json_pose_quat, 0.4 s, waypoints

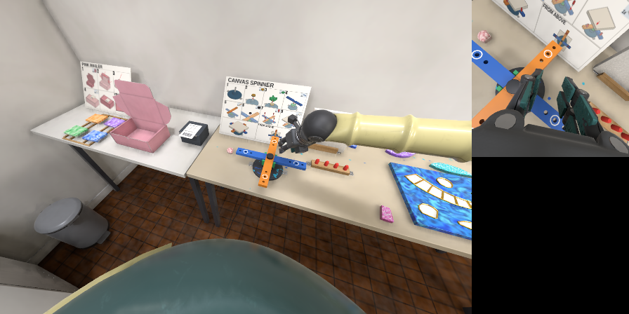R 649 134 125, 43 36 -83, 64 -77 0, 39. Base. Camera 118 43 575, 58 38 -72, 55 -84 0
{"arm": {"position": [0.649, 0.134, 0.125], "rotation": [0.099, -0.900, -0.323, -0.275], "gripper": 0.039}, "base": [0.000, 0.000, 0.000]}

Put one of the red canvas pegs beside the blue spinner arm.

{"arm": {"position": [0.743, 0.004, 0.085], "rotation": [0.066, -0.931, -0.214, -0.288]}}
